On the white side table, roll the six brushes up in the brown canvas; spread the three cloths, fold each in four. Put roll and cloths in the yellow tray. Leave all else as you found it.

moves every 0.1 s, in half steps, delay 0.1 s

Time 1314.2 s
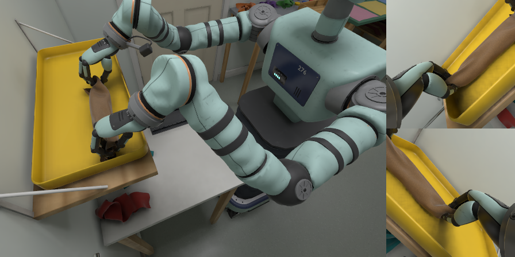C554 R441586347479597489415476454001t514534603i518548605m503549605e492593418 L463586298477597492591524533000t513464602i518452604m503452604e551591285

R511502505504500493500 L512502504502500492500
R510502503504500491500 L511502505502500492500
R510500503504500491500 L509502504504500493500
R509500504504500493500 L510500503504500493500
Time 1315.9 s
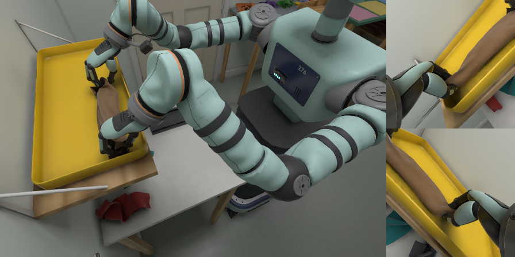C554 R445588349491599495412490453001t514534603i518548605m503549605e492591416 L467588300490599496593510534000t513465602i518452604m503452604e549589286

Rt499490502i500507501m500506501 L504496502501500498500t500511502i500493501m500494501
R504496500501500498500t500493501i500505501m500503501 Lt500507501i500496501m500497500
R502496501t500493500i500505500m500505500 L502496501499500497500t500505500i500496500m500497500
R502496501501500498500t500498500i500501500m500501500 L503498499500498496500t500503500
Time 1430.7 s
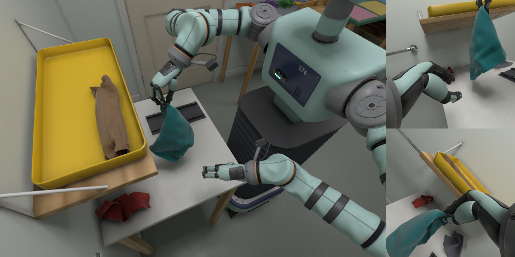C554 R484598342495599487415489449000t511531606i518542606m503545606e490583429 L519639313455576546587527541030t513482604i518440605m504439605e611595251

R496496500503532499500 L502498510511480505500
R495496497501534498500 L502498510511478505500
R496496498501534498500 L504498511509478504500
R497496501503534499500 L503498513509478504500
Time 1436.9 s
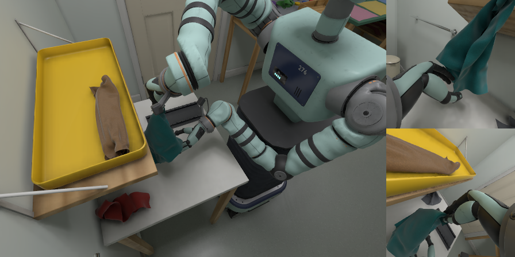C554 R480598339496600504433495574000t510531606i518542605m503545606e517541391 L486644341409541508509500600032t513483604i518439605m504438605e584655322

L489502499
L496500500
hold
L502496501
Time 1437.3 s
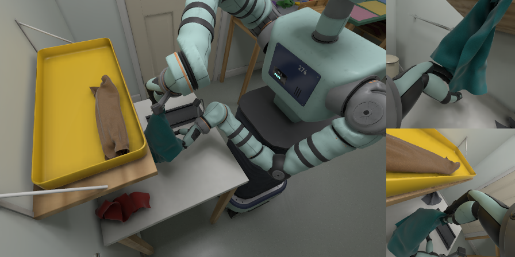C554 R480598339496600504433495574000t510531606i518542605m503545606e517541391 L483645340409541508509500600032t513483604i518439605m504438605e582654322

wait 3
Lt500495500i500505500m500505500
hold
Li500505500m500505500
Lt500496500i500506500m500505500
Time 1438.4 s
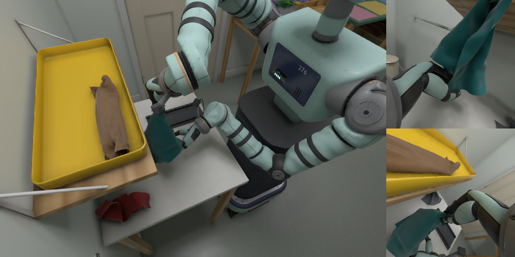C554 R480598339496600504433495574000t510531606i518542605m503545606e517541391 L483645340409541508509500600015t513476604i518449606m504448605e582654322

Lt500496500i500506500m500505500
Lt500496500i500506500m500505500
Lt500496500i500505500m500505500
Lt500496500i500507498m500505500
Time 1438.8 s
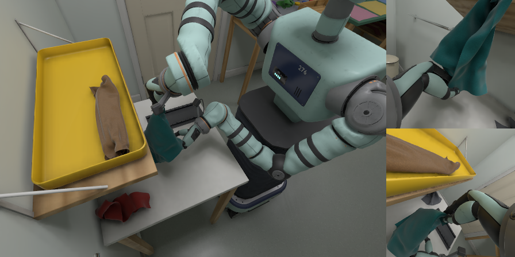C554 R480598339496600504433495574000t510531606i518542605m503545606e517541391 L483645340409541508509500600004t513471604i518455606m504454606e582654322

Lt500496500m500506500
Lt500495500m500506500
Lt500495500m500506499
Lt500491497i499505498m500504497
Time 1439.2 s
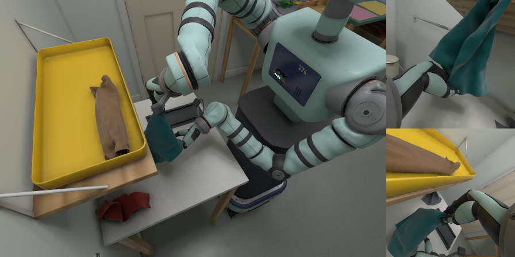C554 R480598339496600504433495574000t510531606i518542605m503545606e517541391 L483645340409541508509500600000t513471605i518458605m503458607e582654322

Lt501482494i498511496m500507496
Lt502476490i497515493m501508495
Lt502477491
hold
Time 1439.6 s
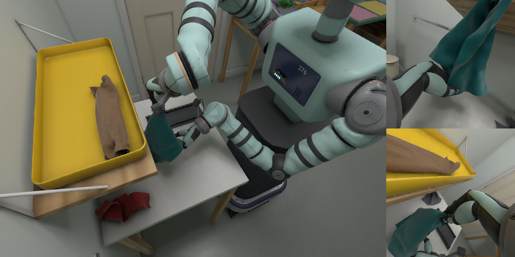C554 R480598339496600504433495574000t510531606i518542605m503545606e517541391 L483645341409541508509500600000t513470605i519459605m504459606e582654322

Lm500508496
hold
hold
hold
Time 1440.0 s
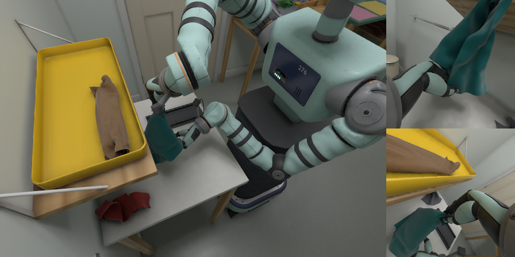C554 R480598339496600504433495574000t510531606i518542605m503545606e517541391 L483645340409541508509500600000t513469605i519460605m505459606e582654322

hold
hold
hold
hold
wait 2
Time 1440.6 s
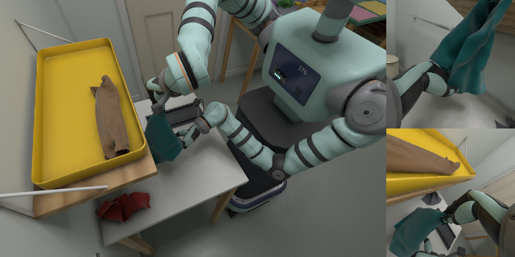C554 R480598339496600504433495574000t510531606i518542605m503545606e517541391 L483645340409541508509500600000t513469605i519460605m505459606e582654322

hold
hold
hold
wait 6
R503496504500496500500 L504494497498502499500e496498487
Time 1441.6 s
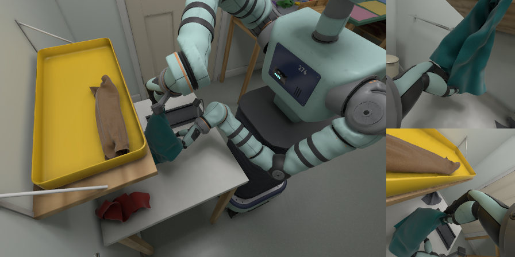C554 R480598339496600504433495574000t510531606i518542605m503545606e517541391 L483645340409541508509500600000t513469605i519460605m505459606e582654322

R501496507500490500500e497494510 L505492494496504498500
R500494509500484500500 L506490492496508496500
R502492510500480500500 L509488491494510495500
R503492513500478500500 L509486487490510493500
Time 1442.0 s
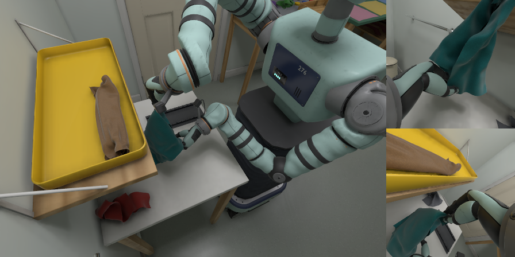C554 R480597340496600504427495569000t510531606i518542605m503545606e516539393 L484644339410543510512502599000t513469605i519460605m505459606e582654319

R501494512500476500500 L509484487491512491500
R500494513500472500500 L510484485491514491500
R500494513499470502500 L512484486489514490500
R502494514498470499500 L512482486489514490500m499509495
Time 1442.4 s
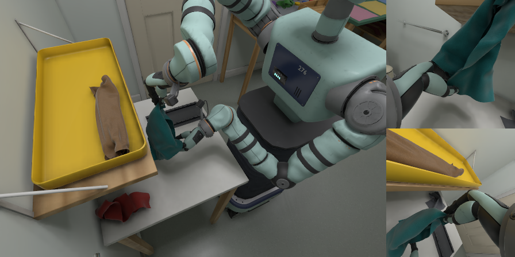C554 R479596343495600503416494553000t510531606i518542605m503545606e512537401 L486641336414550515521507597000t512470605i519460605m505459606e583653313

R502494514498470499500 L511482483489514490500
R502494514500470500500 L510482485490514488500e496488467
R502496514500472500500 L512482486490512488500
R501498512500472500500 L512482486489512490500
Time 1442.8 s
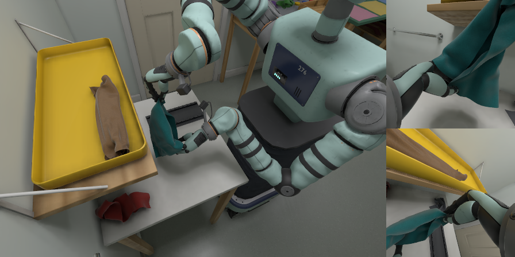C554 R479596345494600501405494532000t511531606i518542605m503545606e508537411 L488638333421558520533513594000t512469605i519460605m504459606e583652307

R501498512500472500500e477520538 L511482487491514491500
R502498514500472500500e475524541 L511482487491514491500
R502500514500472500500 L511482487489512490500
R503500513499472502500 L511480487489514490500
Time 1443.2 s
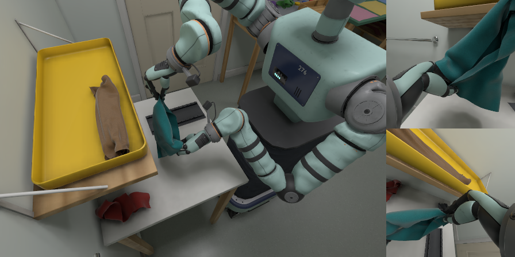C554 R479596348494600500401494511000t511531606i518542605m503545606e503541419 L491635330428565523543517589000t512469605i519460605m504459606e583650301

R504500513499470502500 L511480487490514488500
R505500512500470500500 L512478486490514488500
R505502512500470500500 L511478487489514490500
R505502512500470500500 L512480490489514490500e492482476
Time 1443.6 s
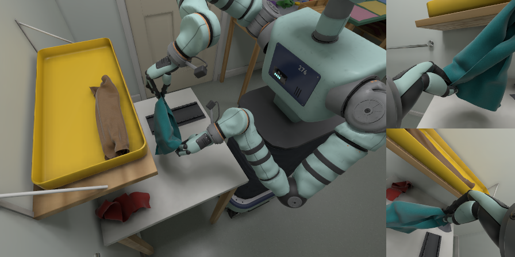C554 R479597350493600498401493488000t511531606i518542605m503545606e500545428 L493632327436573524554520582000t511468605i519460605m504459606e582647297

R505502512500470500500 L512480490490514488500e490482475
R505502512498470499500 L512478490489514490500
R505504512498470499500 L513480488489514490500
R506504510500470500500 L512480490490514488500
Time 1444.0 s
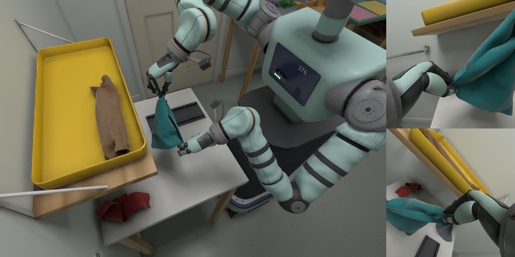C554 R480598353494600496406493465000t511531606i518542606m503545606e497550437 L495628324445580524564522574000t511468605i519460605m504458607e580644293

R506506510500470500500 L512480490490514488500
R508506511500470500500 L513480491489514490500
R508506511500470500500 L513480493489514490500
R508508511500470500500 L513478493489514490500
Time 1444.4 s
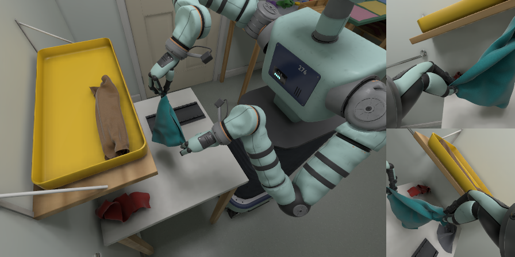C554 R481600355494600495417493444000t511531606i518542606m503544606e496555445 L498624322454586523573522564000t511468605i519460605m504458607e578641290

R509508509500470500500 L512480495490514488500
R510508507498472499500 L512480495490512488500
R508508506498472499500 L512480495489512490500
R508508506499472502500 L511480496491514491500
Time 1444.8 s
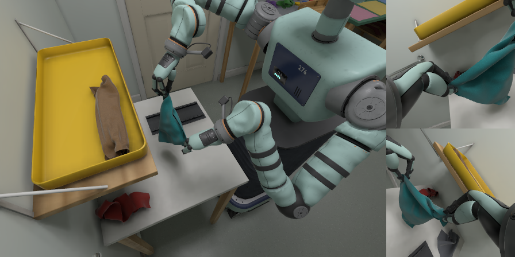C554 R483602357496600494432492427000t511531606i518542606m503544606e496560451 L501621320464591521581520555000t511466605i519461605m504458607e575638288

R511508505499470502500 L511480496491514491500
R513508506500470500500 L512478495489512490500
R513510506500470500500 L513478497488514487500
R513512506500470500500 L512478499490514488500
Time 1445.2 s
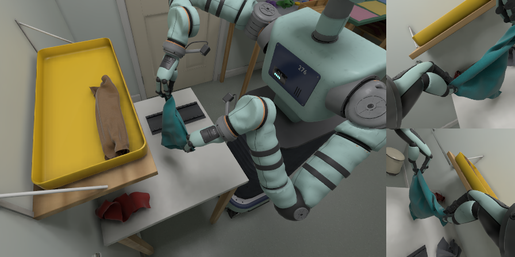C554 R485604358496600492450492414000t511531606i518542606m503544606e496564456 L503617319472595517588518545000t511466604i519461605m504458607e572633286

R511512505500470500500 L513478497489514490500
R512510504500470500500 L513480497489514490500e492458467
R512510504500472500500 L512480499492512489500e495446457
R512508504500476500500 L510482498494510490500e495452464
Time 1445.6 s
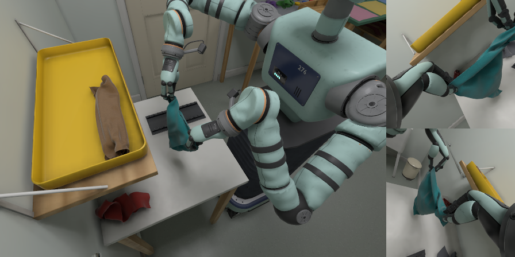C554 R487608359498600492471491405000t511531606i518542606m503544606e496568458 L505613319482598511593514533000t511466604i519461605m504458607e569626281

R509508504500480500500 L510484498493510492500e497462474
R507506504500484500500 L509488500494508495500e499470479
R505502503500488500500 L507490499497506496500e501478485
Le499490493
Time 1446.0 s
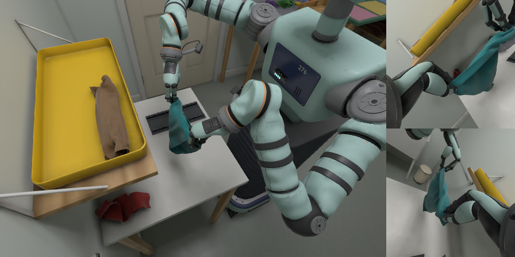C554 R488610360499600491487491401000t511531606i518542606m503544606e496571460 L507611318488599507596510526000t511466604i519461605m504458607e569616274

R504498500
L502496501500500500500
hold
hold
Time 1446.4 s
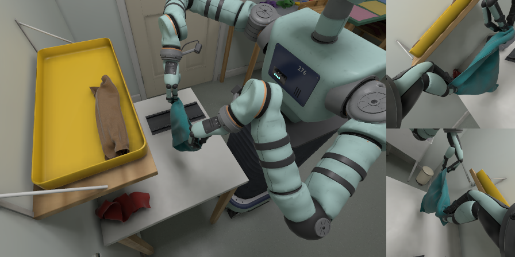C554 R489610360500600491490491401000t511531606i518542606m503544606e496572460 L507610318489599507597509524000t511466604i519461605m504458607e568614273

hold
hold
hold
hold
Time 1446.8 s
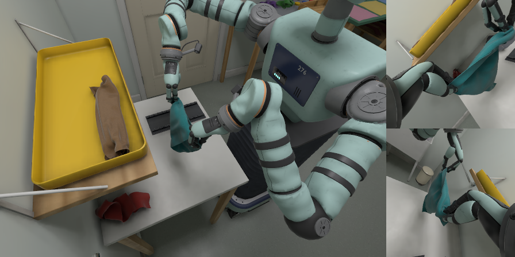C554 R489610360500600491489491401000t511531606i518542606m503544606e496572460 L507610318489599506597509524000t511466604i519461605m504458607e568614273

hold
hold
hold
hold
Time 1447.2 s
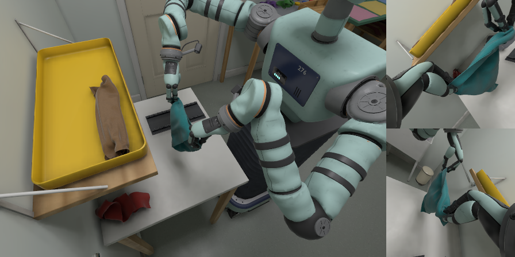C554 R489610360500600491489491401000t511531606i518542606m503544606e496572459 L507610318489599507597509524000t511466604i519461605m504458607e568614273

hold
hold
hold
hold
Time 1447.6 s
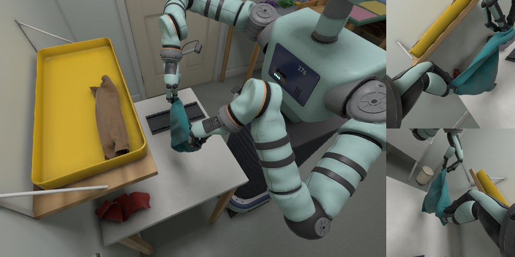C554 R489610360500600491489491401000t511531606i518542606m503544606e496572460 L507610318489599507597509524000t511466604i519461605m504458607e568614273

hold
hold
R501502498496504498500 L502494501498500499500
R501506498494510495500 L500490500
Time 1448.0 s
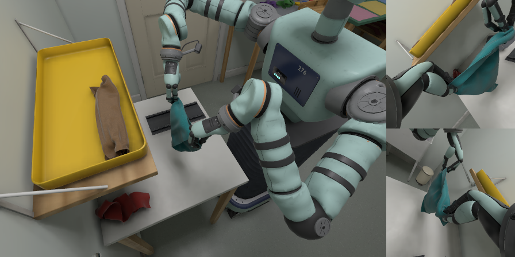C554 R489610360500600491489491401000t511531606i518542606m503544606e496572460 L507610318489599506597509524000t511466604i519461605m504458607e568614273

R502512496492514489500 L498488499496500500500
R501516494489518486500 L496486498494500499500
R500516491486520484500 L495484497494498499500
R500518491484522483500 L496484498494498499500
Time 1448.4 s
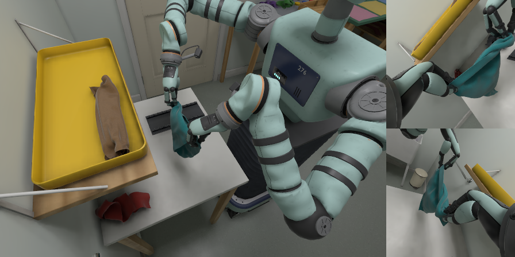C554 R488614358507598483476485404000t511531606i518542606m503544606e496574461 L506608318490599503597509524000t511466604i519461605m504458607e567611273

R500520491484524483500 L496484498494500499500
R500520491484524483500 L495484497492500498500e492474498
R502518492484524483500 L494484499492500498500e494468495
R502518492486522484500 L496484500494500499500e493472496
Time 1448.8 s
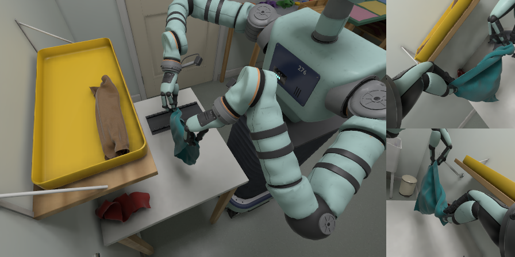C554 R488618355516594469457479412000t511531606i518542606m503544606e496579463 L504605317491600497597509524000t511466604i519461605m504458607e565605272

R503518490486522484500 L496486498494500499500
R501516489487522485500 L496488498
R501514489487520485500 L496486500496498500500
R504514488487520487500 L495486502494498499500
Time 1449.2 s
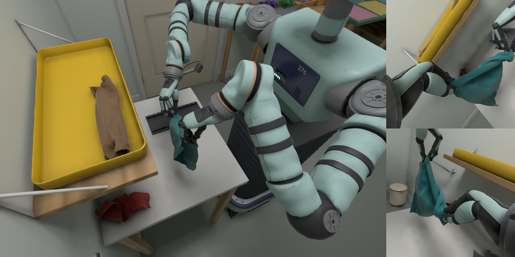C554 R488622353521588457440477423000t511531606i518542606m503544606e497586464 L503603317492599493597509524000t511466604i519461605m504458607e564600271

R505516489487520487500 L496488504495500497500
R503514490487520487500 L496488504494500499500e492478503
R504514488487520485500 L495488502494500499500e496472500
R504516488487520485500 L495488502494500499500e495476502
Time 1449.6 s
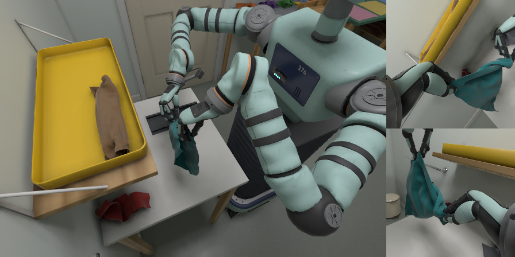C554 R488626350523580445427477436000t511531606i518542606m503544606e497595464 L501601317494599488597509524000t511466604i519461605m504458607e561595272

R504514487487520487500 L495488502494500499500
R504514487487522487500 L494490504495498497500
R505514485486522484500 L493490505494498499500
R505516485484524483500 L493490505494500499500
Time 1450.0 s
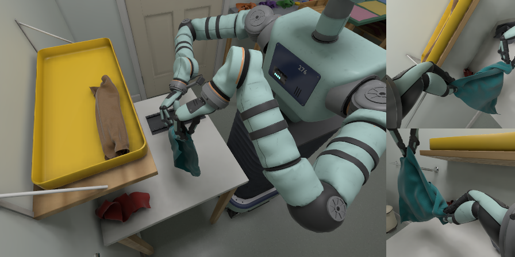C554 R489630347523571433415481451000t511531606i518542606m503544606e500607462 L499599317495598483596509525000t511466604i519461605m504458607e560590273

R504516482484526483500 L493490505494500499500
R505516480485526481500 L492490507494500499500
R508516479485526481500 L492490507492500498500
R508516479484526483500e530564470 L492490507492500498500e490480511
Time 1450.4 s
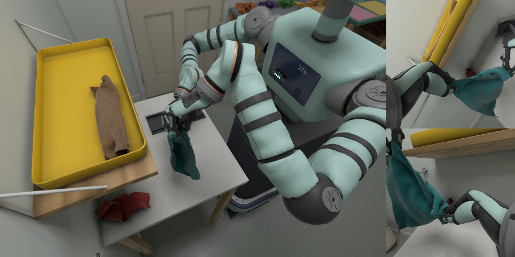C554 R489633342518559422405489470000t511531606i518542606m503544606e504621457 L497598319497598478597509524000t511466604i519461605m504458607e557587275

R506512483485522486500 L493490505494500499500e492478507
R505510485487520487500 L496490504496500500500e495482506
R504508488491514491500 L497494505
R504504493494510495500t504524490 L498494504498500499500
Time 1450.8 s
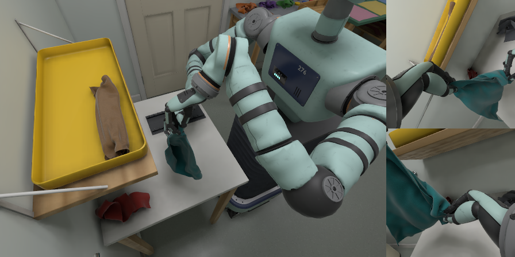C554 R490636338511549413401498486000t511531606i518542606m503544606e511634451 L495596320497596474597509524000t511466604i519461605m504459607e556582277

Rt503515494i499493497m500499498
Rt502498498i500512501m500510499
Rt502486499i500519500m500518500
Rt502483499i500520500m501517500
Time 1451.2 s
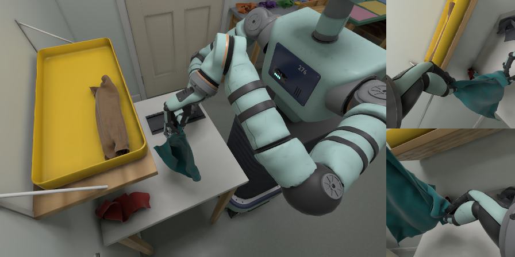C554 R490637338509547412401500489003t511532604i518546606m503549605e513637450 L494596320498596473597509524000t511466604i519461605m504459607e555581278

Ri500515499
Rt500493500i500506500m500504500
hold
hold
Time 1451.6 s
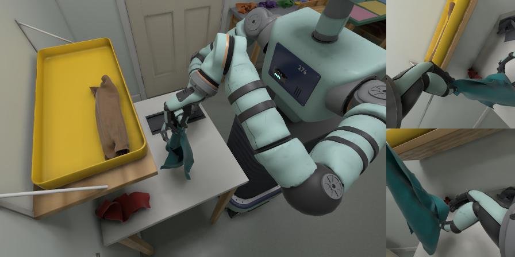C554 R490637338509547412401499489035t513516604i518564606m504563605e513637450 L494596320498596473597509524000t511466604i519461605m504458607e555581278

hold
hold
hold
hold
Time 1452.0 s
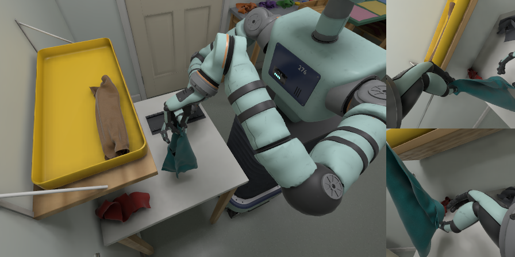C554 R490637338509547412401499489035t512515604i518563606m503563606e513637450 L494596320498596473597509524000t511466604i519461605m504458607e555581278

hold
R504496502
R503492508
R501488516
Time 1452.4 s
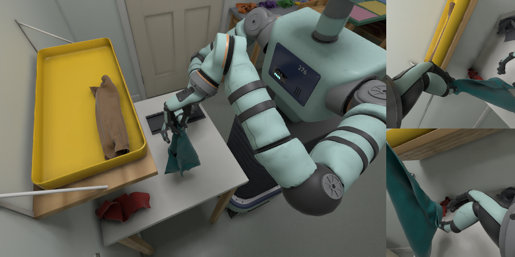C554 R490637338509547412401499489035t512515604i518563606m503563606e513637450 L494596320498596473597509524000t511466604i519461605m504458607e555581278

R500482527
R497478537
R497476541
R497474541
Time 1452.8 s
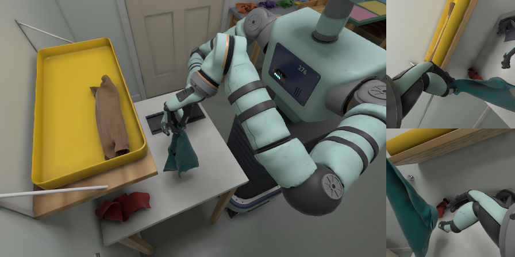C554 R489633345509547412401499489035t512515604i518563606m503563606e513635455 L494596320498596473597509524000t511466604i519461605m504458607e555581278

R498476535
R500482527e495476529
R500490513e494484517
hold
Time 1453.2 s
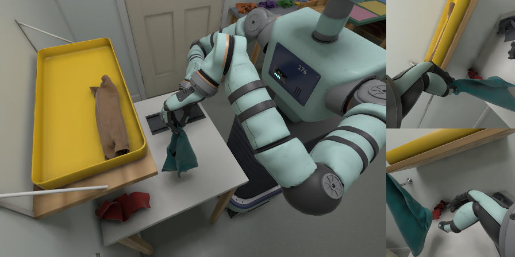C554 R488629352509547412401499489035t512515604i518563606m503563606e513630463 L494596320498596473597509524000t511466604i519461605m504458607e555581278

hold
hold
hold
hold
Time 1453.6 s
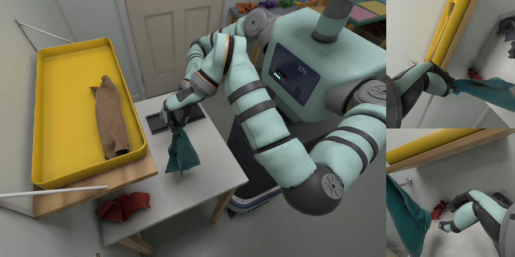C554 R488629352509547412401499489035t512515604i518563606m503563606e512629464 L494596320498596473597509524000t511466604i519461605m504458607e555581278

L504496500
L505496498
L505498498
hold
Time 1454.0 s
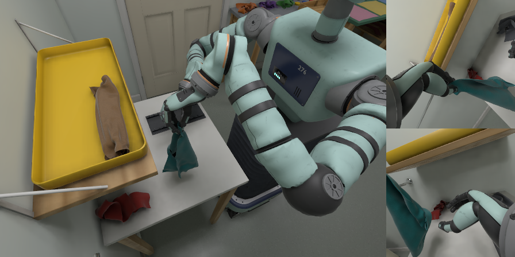C554 R488629352509547412401499489035t512515604i518563606m503563606e512629464 L494596320498596473597509524000t511466604i519461605m504458607e555581278

hold
hold
R504498500
hold
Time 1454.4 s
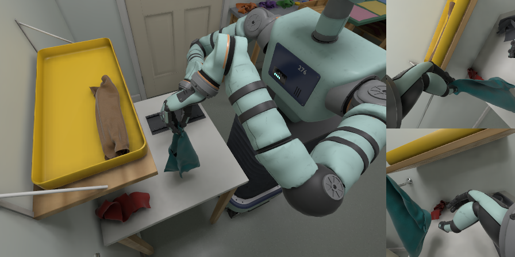C554 R488629352509547412401499489035t512515604i518563606m503563606e512629464 L495596320498596473597509524000t511466604i519461605m504458607e555581277

R503496499
hold
hold
hold
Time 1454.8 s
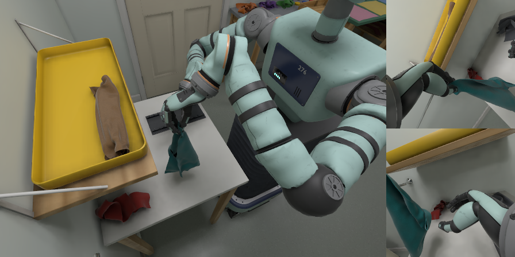C554 R488629351509547412401499489035t512515604i518563606m503563606e512629464 L495596320498596473597509524000t511466604i519461605m504458607e555581277

hold
hold
hold
hold
